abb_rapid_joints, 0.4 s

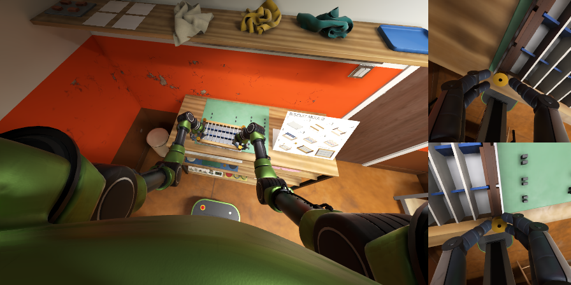R joints -10 17 66 34 -76 98, 558 -94 885, -2 -11 -99, -8 -99 11, 17, tips 0 -21 145, 12 12 147, -12 14 147. L joints 5 16 69 34 -77 100, 572 214 893, -4 9 -99, 34 -94 -10, 31, tips 0 24 145, 12 -24 147, -12 -24 147. Torso joints 803. Base. Camera 100 12 1789, 45 8 -89, 18 -98 0
T_ROB_R: MoveAbsJ [-9.8,16.7,66.1,33.6,-76.3,98.2], vmax, fine, tool0;
T_ROB_R: g_MoveTo 16.8;
T_ROB_R: Set_thumb [0.0,-20.9,144.6];
T_ROB_R: Set_index [11.5,11.7,146.7];
T_ROB_R: Set_middle [-11.5,14.4,147.4];
T_ROB_L: MoveAbsJ [4.6,15.6,69.0,33.9,-77.2,99.9], vmax, fine, tool0;
T_ROB_L: g_MoveTo 30.8;
T_ROB_L: Set_thumb [0.0,24.3,145.2];
T_ROB_L: Set_index [11.5,-23.6,146.9];
T_ROB_L: Set_middle [-11.5,-23.5,147.0];
Set_torso [802.9];
Set_base [0.0,0.0,0.0];

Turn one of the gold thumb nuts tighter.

T_ROB_R: MoveAbsJ [-14.0,10.3,74.9,8.3,-50.9,165.4], vmax, fine, tool0;
T_ROB_R: g_MoveTo 2.2;
T_ROB_R: Set_thumb [0.0,-7.4,140.1];
T_ROB_R: Set_index [11.5,0.1,141.9];
T_ROB_R: Set_middle [-11.5,0.0,141.3];
T_ROB_L: MoveAbsJ [0.2,9.9,75.5,7.8,-51.0,166.3], vmax, fine, tool0;
T_ROB_L: g_MoveTo 30.7;
T_ROB_L: Set_thumb [0.0,24.2,145.2];
T_ROB_L: Set_index [11.5,-23.6,146.8];
T_ROB_L: Set_middle [-11.5,-23.8,146.7];
Set_base [0.1,0.0,0.0];
